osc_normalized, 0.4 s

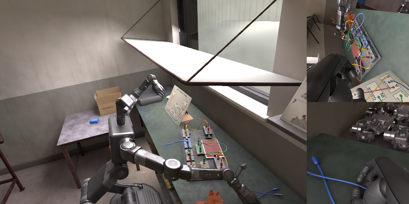R 687 -667 -3, 55 3 -83, 6 -100 0, 4, tips 18 32 107, 19 58 108, 7 43 74, -10 41 66, -21 39 59. L 502 346 282, 52 -11 -85, 20 98 0, 14, tips 17 -26 107, 17 -67 108, 6 -44 74, -10 -40 67, -21 -39 59. Base. Camera 65 -1259 1025, 18 89 -42, 96 -26 -13

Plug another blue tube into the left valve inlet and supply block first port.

[-0.001, 0.002, -0.011, 0.000, 0.000, 0.000, 1.00, 0.001, 0.025, 0.000, 0.007, -0.039, 0.002, 0.000, 0.000, 0.000, 0.000, 0.000, 0.000, 0.000, 0.000, 0.000, 0.001, 0.002, -0.001, 0.000, 0.000, 0.000, 0.70, 0.000, 0.000, 0.000, 0.000, 0.000, 0.000, 0.000, 0.000, 0.000, 0.000, 0.000, 0.000, 0.000, 0.000, 0.000, 0.000, 0.000, 0.000]
